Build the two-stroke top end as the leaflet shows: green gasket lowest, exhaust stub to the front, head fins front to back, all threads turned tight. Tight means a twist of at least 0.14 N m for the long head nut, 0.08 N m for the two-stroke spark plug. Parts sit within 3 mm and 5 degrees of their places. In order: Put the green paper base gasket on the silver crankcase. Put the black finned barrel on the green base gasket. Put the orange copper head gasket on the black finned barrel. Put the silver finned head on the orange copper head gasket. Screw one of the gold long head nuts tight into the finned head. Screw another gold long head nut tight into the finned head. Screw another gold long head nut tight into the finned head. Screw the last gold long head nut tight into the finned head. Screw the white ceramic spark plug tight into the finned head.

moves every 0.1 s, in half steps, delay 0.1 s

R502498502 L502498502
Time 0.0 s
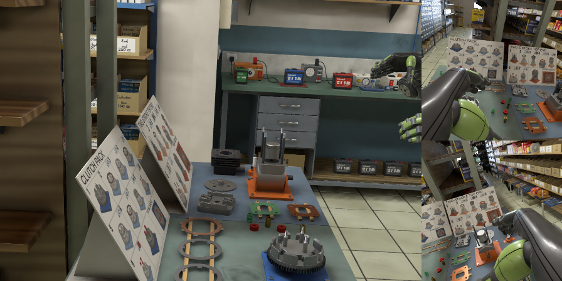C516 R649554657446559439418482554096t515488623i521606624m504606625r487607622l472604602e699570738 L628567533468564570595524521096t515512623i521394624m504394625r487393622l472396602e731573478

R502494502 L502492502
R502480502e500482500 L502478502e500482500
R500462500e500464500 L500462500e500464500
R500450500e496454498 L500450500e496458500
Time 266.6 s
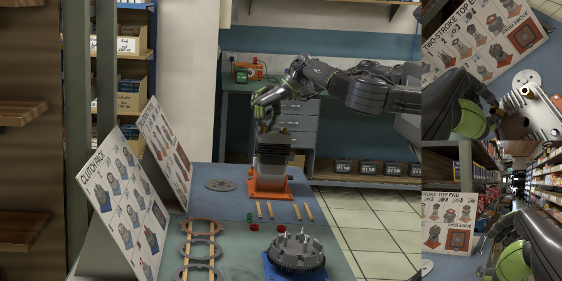C516 R557599727453562438414452517047t515516624i521578626m504578626r487578622l472580609e669567779 L550595641500600499599500490000t513465623i519443626m507456570r491460562l479461556e604554568

L504498498502594500500t506480492m500500497r500500497l501499498
L502496498502594500500i501521490m500500497l500500498
L502496498502592500500m500500497r499499497l500500498
L502498498502592500500
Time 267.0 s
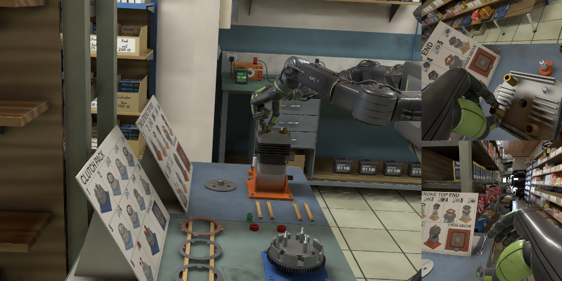C516 R557599727453562438414452517047t515516624i521578626m504578626r487578622l472580609e670567779 L550595641500600499570499429000t514465623i518443625m507456566r491460559l479460554e607559560

L502496498502592500500t506480492m500499498l500499498
L500496498502592500500
L500498498502594500500i502520491m500499498r500499499
L502498498502590502500t503483494i501516493l500499499
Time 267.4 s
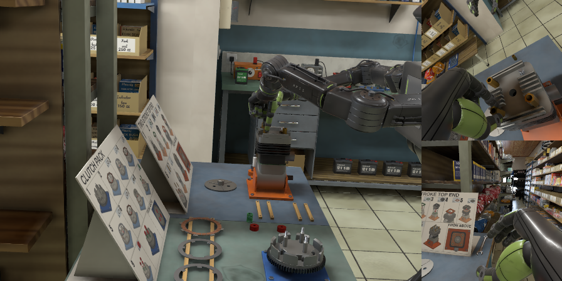C516 R557599727453562438414452517047t515516624i521578626m504578626r487578622l472580609e670567779 L549595641500600499510499400001t516465624i518443625m507455564r490459557l479459552e604564566

L504496498502562500500t500493498i499507497m500500501l500499500e484484568
L504496498500530500500t499501500i498499500r500501501l500500501
L502496496500514502500t500503500i501497500
L502498498t499504500i500496500
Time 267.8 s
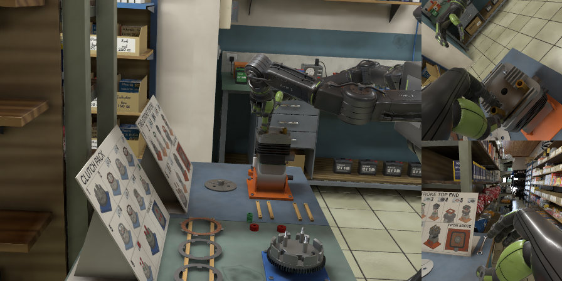C516 R557599727453562438414452517047t515516624i521578626m504578626r487578622l472580609e669567779 L550595641500600500472500404004t516467624i517441626m507455564r490459557l478458552e601562579

L502498498500472500500t499504500i500497500
L502498496498434500500t500502500i500497500m500501501r500500501l500501501
L504498494498414500500t500501500i499497500m500501505r500500502
L504498496500410500500i498498500m500500506r500499504l501502503e522490428
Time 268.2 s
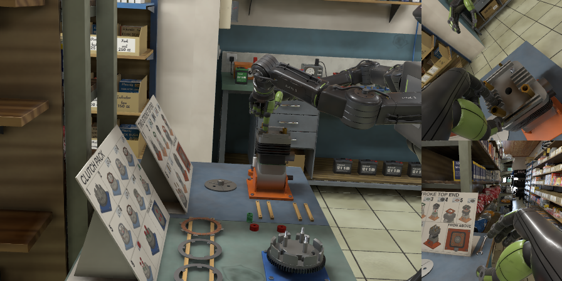C516 R556599727453562438414452517047t515516624i521578626m504578626r487578622l472580609e669567779 L549595641500600499500499400009t515471624i517437625m507456565r490459558l478459553e602564573

L504498498502410500500m500500506r500500504l501502503
L504496500500410500500m500500505r500500504l501502503
L504498502500410500500l500500502
L504498500500410500500r500500502l500500502
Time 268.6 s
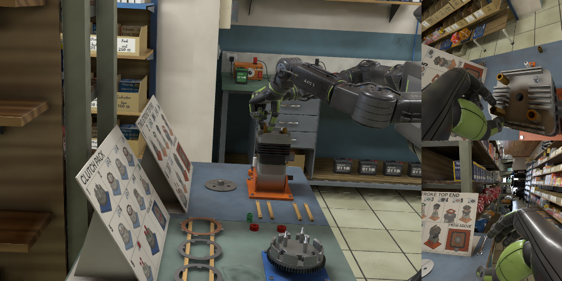C516 R557599727453562438414452517047t515516624i521578626m504578626r487578622l472580609e670567779 L550595641500600499562499422010t515471624i515436625m507456573r490459563l479462557e606560560

L504498498500410500500r500500502
L502498498500414500500m499500501l501500502
L502498498500444502500r500500502e492480526
L502496498500478502500l500499501
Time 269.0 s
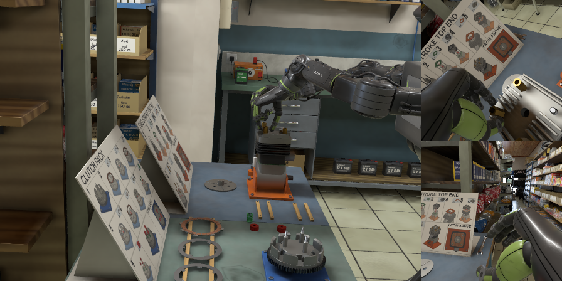C516 R557599727453562438414452517047t515516624i521578626m504578626r487578622l472580609e669567779 L550595641500600500596500472010t515471624i515436625m506456574r490459565l479462559e606554563

hold
hold
hold
hold
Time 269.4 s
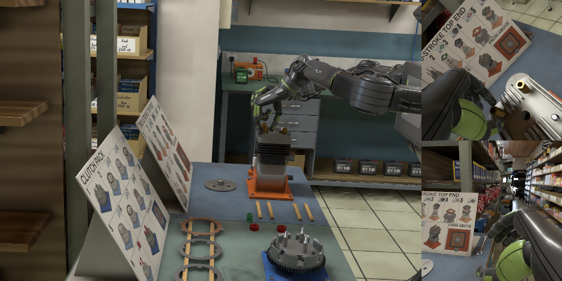C516 R557599727453562438414452517047t515516624i521578626m504578626r487578622l472580609e669567779 L550595641499600500597501477010t515471624i515436625m506456574r490459566l479461559e605553564

L502500498500472498500
L502500498502444498500t500496500i500505500
L502498500500432500500
L502498498500436500500i501505500
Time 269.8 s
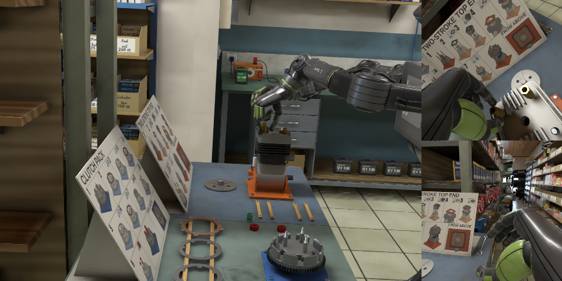C516 R557599727453562438414452517047t515516624i521578626m504578626r487578622l472580609e669567779 L550595641500600500600500496008t515470624i515437626m506456574r490459566l479461559e604552568

L502498498500456500500t500497500i501506500
L504498498500478500500t500497501i500501500e496494522
L504498496498490500500t500501500i500502499
L504498496500498500500t500493497i501511496m500500499r500500499l500500499
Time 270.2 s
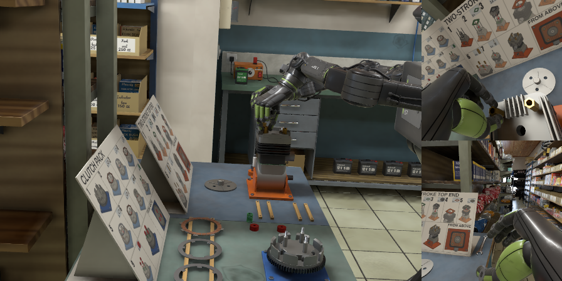C516 R556599727453562438414452517047t515516624i521578626m504578626r487578622l472580609e669567779 L550595641500600501595500530003t515466625i516440626m506456574r490459566l479461559e602551576

L502498498500528500500t501485494i503519493m500500497r500500497l500500497
L502498498500564500500t502479492i504523490l501500497
L504498498500582500500m500500497r500500497e516514438
L504498498502584500500m500500497r500500497l501499498
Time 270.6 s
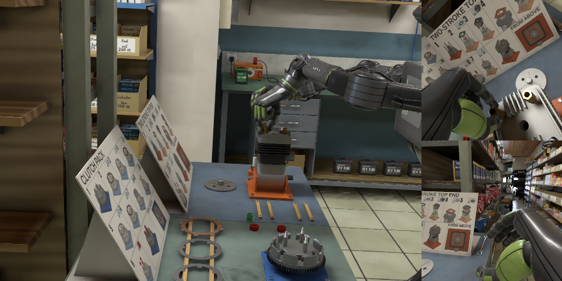C516 R556599727453562438414452517047t515516624i521578626m504578626r487578622l472580609e669567779 L549596641500600500600500509001t515466624i517443625m506456572r490459564l479461557e603552571

L504498500502582500500m501500497r500500497l501499498
L504496500502582500500t504480492m501500497r500500497l500500498
L504498498502584500500m500500497r500500497l500500498e508520478
L502496498502584500500
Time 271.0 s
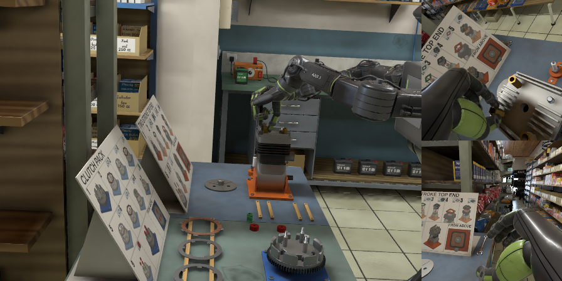C516 R557599727453562438414452517047t515516624i521578626m504578626r487578622l472580609e669567779 L550596641501600499583499444000t513465623i519443625m507456568r490459560l479460554e606556561

L502496498502584500500t506480492m500500497r500499497l500499498
L502496498502584502500
L502496498502584502500
L502498498500584500500t505480492m500499498r499499499l500499499
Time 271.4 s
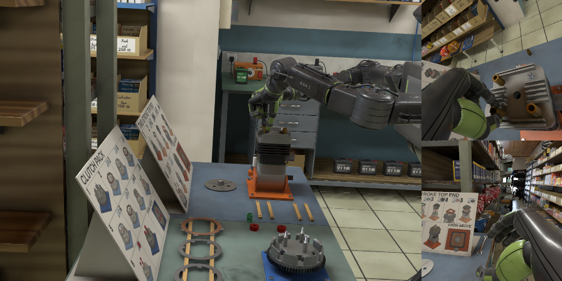C516 R557599727453562438414452517047t515516624i521578626m504578626r487578622l472580609e670567779 L550596641501600500535500406000t515465623i519443625m507456564r490459557l479459552e606561562

L502498498500584500500
L502496498500578502500t503485495i500517493
L502496498502554502500t501495498i500506498m500501501r501500500
L502496498500526500500t499501500i501499500l500501501
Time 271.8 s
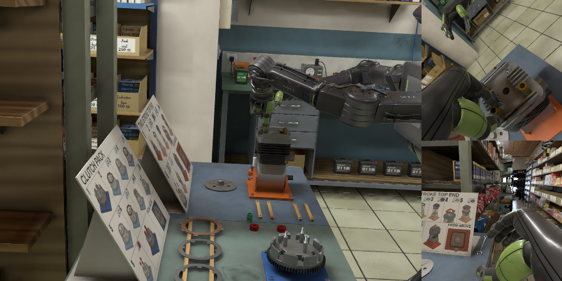C516 R557599727453562438414452517047t515516624i521578626m504578626r487578622l472580609e670567779 L550596641500600500478500403001t516466624i517443625m507455563r490458556l478458551e602563576

L502498496498512500500t498502500i501497500
L502498496498502502500t499504500i501495500
L502498496498468502500e506500462
L502498496498432500500t500501500i500496500m500500502r500501502l501500501
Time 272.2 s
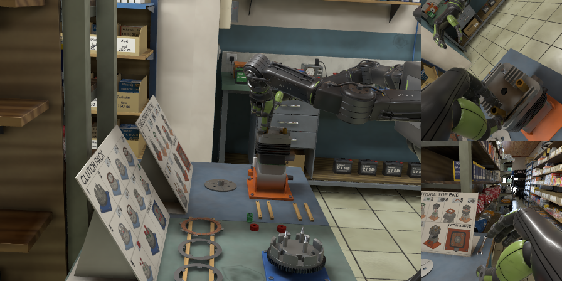C516 R557599727453562438414452517047t515516624i521578626m504578626r487578622l472580609e669567779 L549595641500600500470500405006t515469624i518440625m507456564r491458557l478459552e601562581

L504498494500414500500t500501500i498498500m500500506r499501502l500500502
L506498496502410500500i497498500m500500506r499501506l501501505e522492428
L504498498500410500500m500500506r499501504
L504498500500410500500m500501503l500500503
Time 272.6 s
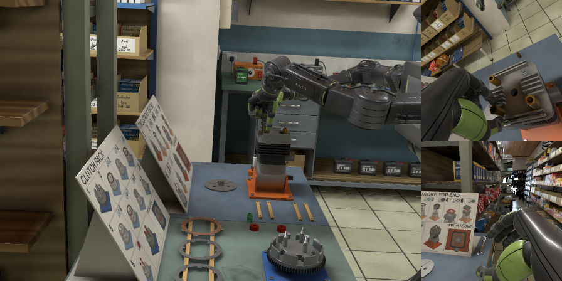C516 R557599726453562438414452517047t515516624i521578626m504578626r487578622l472580609e669567779 L550596640501600499527499404009t515471624i517436625m507456569r490459560l478460554e605562564

L504498502500410502500i499500500m500500502r500500502l500500502
L504498500500410502500m500500502
L502498498502410500500r500500502
L502498498502408500500t499497501i500505500r500500503l500501502e488468538
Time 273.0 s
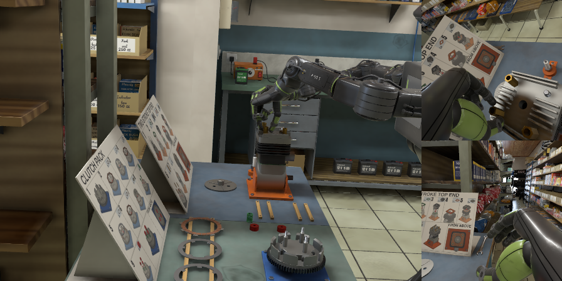C516 R557599727453562438414452517047t515516624i521578626m504578626r487578622l472580609e669567779 L550596641500600499580499440010t515471624i515435626m507457573r490460563l478460558e607555560

L502498498500402500500r500500502
L502496498498400500500t500496500i501506500
L502498498498430500500t501494500i501506500
L502498498500466500500t500495500i500501500
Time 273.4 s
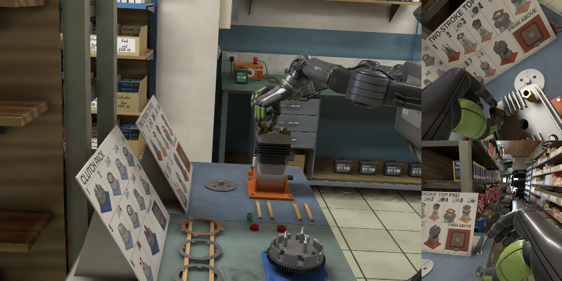C516 R557599727453562438414452517047t515516624i521578626m504578626r487578622l472580609e669567779 L550596641500600500599500513004t515467624i516440626m507457574r490460566l478461560e604550570

L504498496500486498500t500499500i500503499
L504498496500496498500t501492497i502511496m500500499r500500499l501500499
L502498496500532500500t502484494i504520493m500500497r500500497l501500497e506498478
L502498498500572500500t502478491i504524490
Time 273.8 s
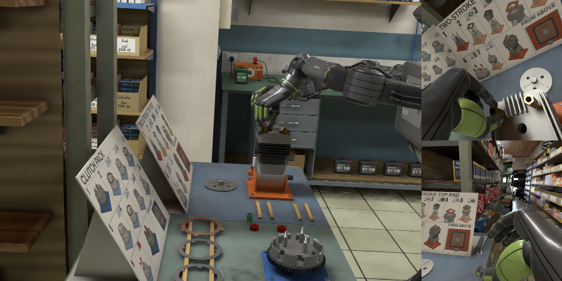C516 R557599727453562438414452517047t515516624i521578626m504578626r487578622l472580609e669567779 L550596641500600500598499520001t515465624i516442626m507457573r490460565l479461559e603549574

L504498498500590500500m500500497r500500497l501500497
L504498498502592500500t503477491m500500497r500500497l501499497
L504498498502592500500i502523490m500500497
L502496498502590500500m500500497r500500497l500500498e508522476
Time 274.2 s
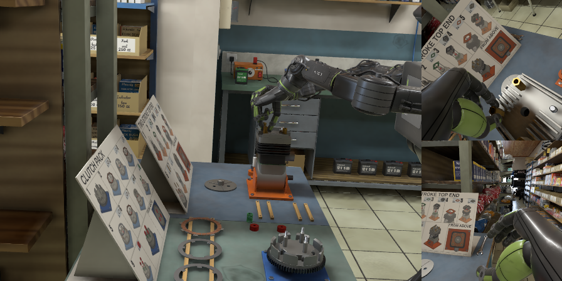C516 R557599727453562438414452517047t515516624i521578626m504578626r487578622l472580609e669567779 L550596641501600499590499457000t514464624i518443626m507457569r490460561l479460555e606553563

L502496498502590500500t505478491m500500497l500500498
L500496496502590500500m500500497r500499497l500500498
L500498496502590500500
L500498498502592500500m500499498r500499498l500499498
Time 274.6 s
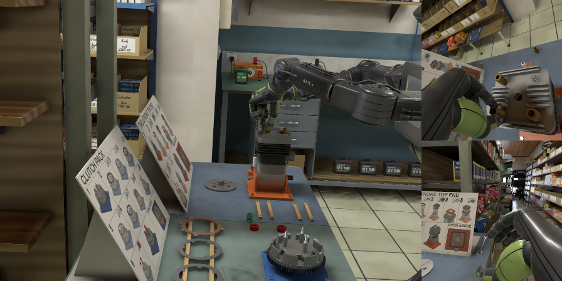C516 R557599727453562438414452517047t515516624i521578626m504578626r487578622l472580609e670567779 L550596641500600499551499414000t516465624i516443626m507456566r490460558l479460553e606559561

L500498498502594500500
L500498498502592498500t500481493i504520492r500499499
L502498498502566498500t499492497i501508497l500500501
L504498498500534500500t499501500i499500500m500501501r500500501l500501501
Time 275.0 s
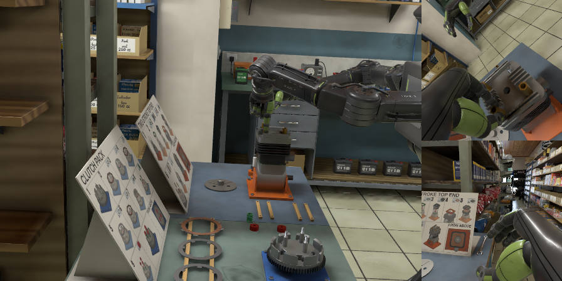C516 R557599727453562438414452517047t515516624i521578626m504578626r487578622l472580609e669567779 L549596641500600500480500402001t518465624i520443626m507455564r490458556l478459551e602562575

L504498498498514500500t500503500i496497500r500501501
L504498498498506500500t500504500i498496500
L504498498500476500500t499506500i498493499m500500502r500501502l501500502e504498474
L502498498498438500500t499503500m500500504
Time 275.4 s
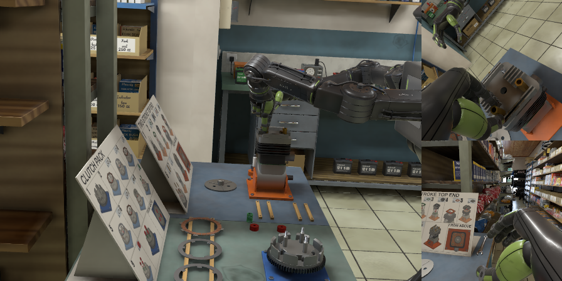C516 R557599727453562438414452517047t515516624i521578626m504578626r487578622l472580609e669567779 L549596641500600500472500404006t517469624i516439626m507456565r490459558l478460552e601562581

L504496494500416500500t498501500i499497499m499500506r500501506l500501505
L506496496502410500500r500500504
L506498498500410500500i500501500m500500505l500501503e520478444
L504498500500410500500m500500502r500500502l501500502
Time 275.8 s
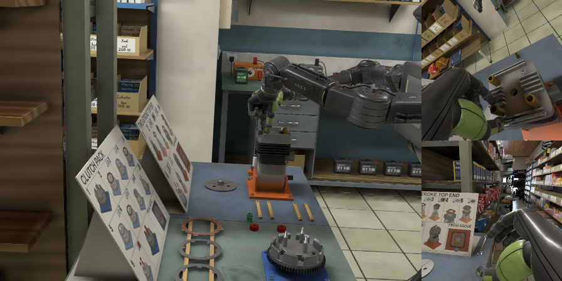C516 R557599726453562438414452517047t515516624i521578626m504578626r487578622l472580609e669567779 L549596640500600499532499405010t515471624i515434625m506457571r491460563l478461557e605562565

L504498500502410500500m500500502
L504498500502410500500m500500502r500500502
L502496498500410500500e496460520
L502496498500412500500r499500501l500500501
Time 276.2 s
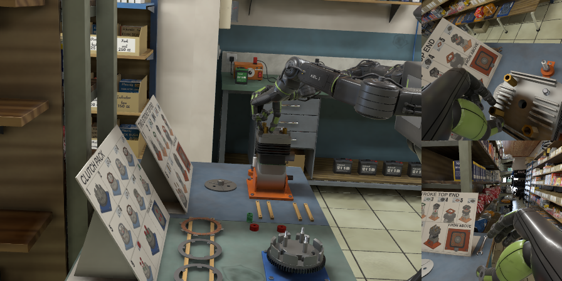C516 R557599727453562438414452517047t515516624i521578626m504578626r487578622l472580609e669567779 L550596641500600500583500444010t515471624i515435625m506457574r491460565l479461559e607554559

L502496498500440500500
hold
L502500496500494500500
hold
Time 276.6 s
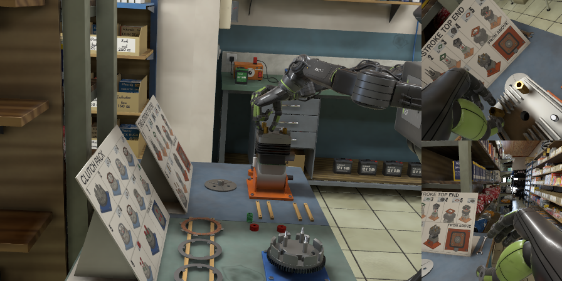C516 R557599727453562438414452517047t515516624i521578626m504578626r487578622l472580609e669567779 L550595641500600500597500476010t515471624i515435625m506457574r490460566l479461560e606550564

hold
hold
hold
L502496500500460500500t500495500i501504500
L502496498500424500500
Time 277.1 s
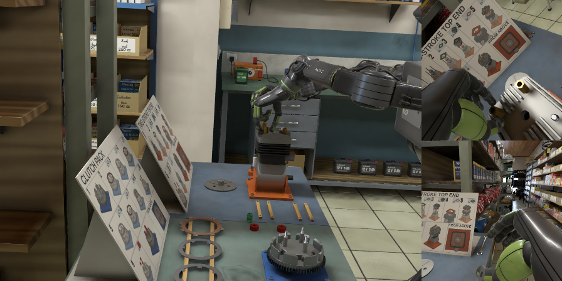C516 R557599727453562438414452517047t515516624i521578626m504578626r487578622l472580609e669567779 L550596641500600500597500477010t515471624i515435625m506457574r490460566l479461560e606550564

L502496500500438500500t500495500i500505500
L502496500500470500500t500496500i500504500e494490528
L502496496500486500500t500496500i500505500
L502496496500498500500t500497499i500504499
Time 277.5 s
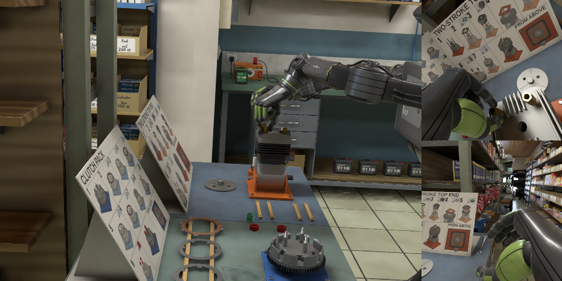C516 R557599727453562438414452517047t515516624i521578626m504578626r487578622l472580609e669567779 L550596641500600500599500516003t515466625i516440626m506457574r490460566l479461560e604547573

L502498496500532500500t501488496i502512496m500500498r500499498l500499498
L504498498500570500500t502480492i503519492m500500497r500500497l501500497
L504498498500588500500t502478491i504521491m500500497l501500497e516518442
L502498498502592500500t502477491i504522490m500500497r500500497l501500497
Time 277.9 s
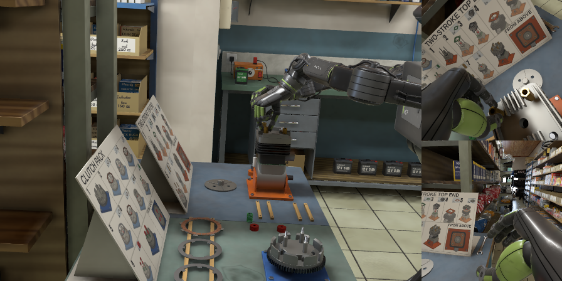C516 R557599727453562438414452517047t515516624i521578626m504578626r487578622l472580609e669567779 L550596641501600500600499502001t515465624i516442625m507457573r490460564l479461559e605549568

L502496498502590502500t502478491m500500497r500500497
L502496498502588502500m500500497r500500497l500500498
L502496500502588500500i500521491m500500497r500499497l500500498
L500496500502588500500t505478491m500500497l500499498
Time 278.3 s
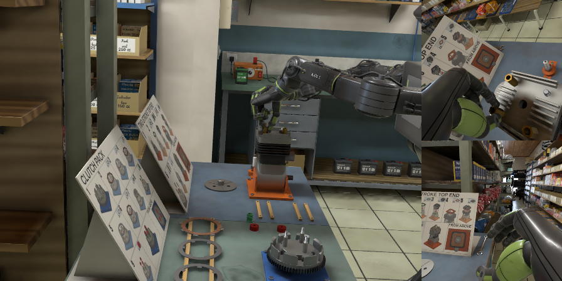C516 R557599727453562438414452517047t515516624i521578626m504578626r487578622l472580609e669567779 L550596641501600499575499434000t513464624i520443625m507457569r490460560l479461555e607554560

L500496500502590500500
L502496500502592500500t509477491m500500497r500499498l500499498
L502496502502592500500t510478491i496519490e478508574
L502496502502590500500t509481493
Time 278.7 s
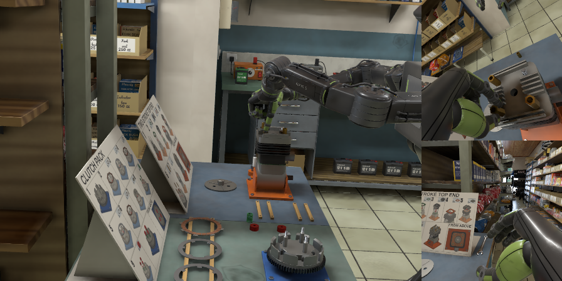C516 R557599727453562438414452517047t515516624i521578626m504578626r487578622l472580609e669567779 L549596640501600499519499402000t512463624i524445625m507457565r490459558l478460553e604561566

L502496500502566502500t503491497i499508497m500500501r500500501
L500496500500532500500t496499499i507502500l500500501
L502496498498514500500t494501499i507499500
L504498498498508500500t495502499i503497499
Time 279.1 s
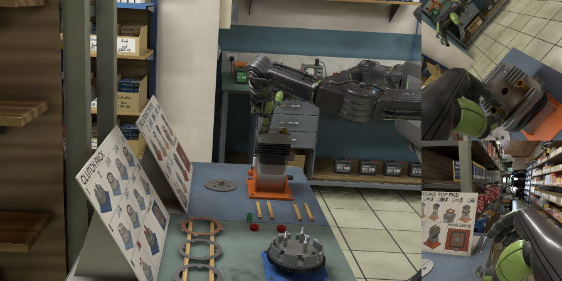C516 R557599727453562438414452517047t515516624i521578626m504578626r487578622l472580609e669567779 L549596641500600500473500404001t516466624i521443626m507457565r490459558l478459552e601561579

L504498496498476500500t500504500i499493500m500500504r500500502l500500502
L504496496498438500500t502505500i495493500m500500506l500500503
L506498494500416500500t503503501i494496501m500500506r500502504l500501503e522498414
L506498496500410500500m500500504r500502504l500500503
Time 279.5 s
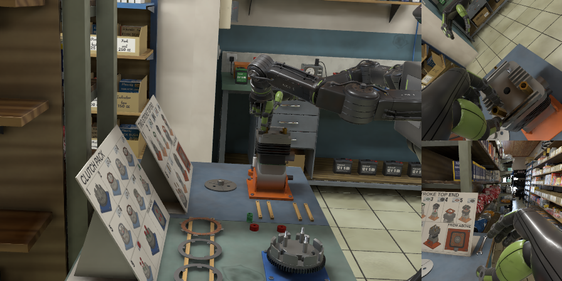C516 R556599727453562438414452517047t515516624i521578626m504578626r487578622l472580609e670567779 L549596641500600499490499400008t513470624i522436625m507457569r490459560l478460554e602561573

L504498498500410500500i496500500m500500503
L504496500500410502500r500500502l501500502
L504498500500410500500r500499503l501501503
L504498500500410500500i499500500r500500502l500500501e506456498
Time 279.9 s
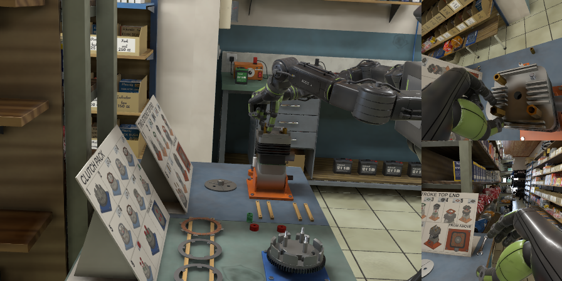C516 R557599727453562438414452517047t515516624i521578626m504578626r487578622l472580609e670567779 L550596641500600499554499416010t515472625i516435626m507457574r490461564l478460557e607557560

L502498498500410500500r500499501l500501501
L502496498500410500500t500495500i500504500
L502498498500404500500t500494500i500506500
L502498498500396500500t500494500i500506500e482472572
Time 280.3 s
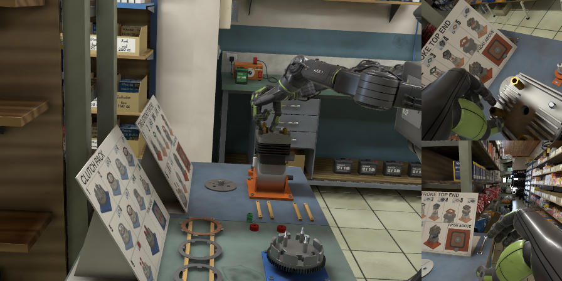C516 R557599727453562438414452517047t515516624i521578626m504578626r487578622l472580609e669567779 L550596641501600500594499466009t515470625i515436626m507457574r490460566l478461559e607549563

L502498498500422500500t500494500i500506500
L502496498498460500500t500497500i500501500
L502498496498484500500t501492497i501508497
L502500496500492500500t503484493i503516493m500500497r500500497l501499498
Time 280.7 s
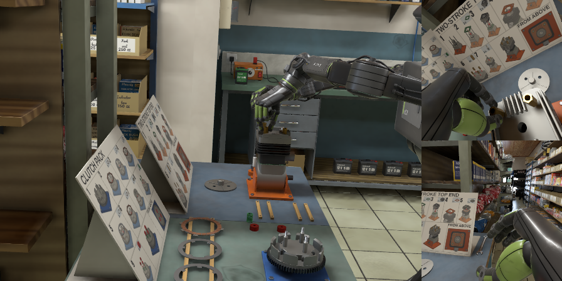C516 R557599727453562438414452517047t515516624i521578626m504578626r487578622l472580609e669567779 L550595641500600500598500520002t514466625i515441626m507457574r490460566l478461559e604545574

L502498498500524500500t504476490i504523490
L504498498500564500500i504521491m500500497r500500497l501499497
L504496498502588500500m500500497r500500497e516518436
L502496500502594500500m500500497r500500497l500500498
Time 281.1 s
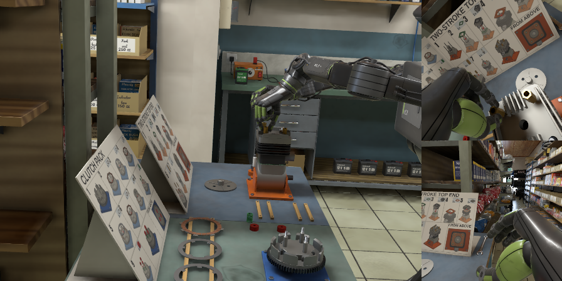C516 R557599727453562438414452517047t515516624i521578626m504578626r487578622l472580609e669567779 L550596641500600500600500501000t514465624i518443625m507457571r490460563l479460557e605546569

L504496500502592500500m500500497r500500497l500500498
L504496498502590500500
L502498498502588500500t503478491m500500497r500499497l500499498
L502496498502588500500
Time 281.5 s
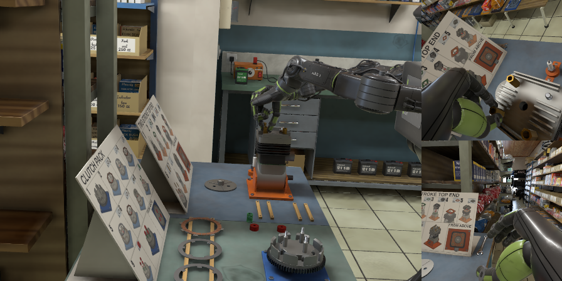C516 R557599727453562438414452517047t515516624i521578626m504578626r487578622l472580609e669567779 L550596641501600499583499445000t515464624i516443625m507457568r490460560l479460555e607552560

L502496498502588500500m500500497l500499498
L500496500502590502500m500499498r499499498l500499498e480526546
L500496500502592502500
L500496500500594502500
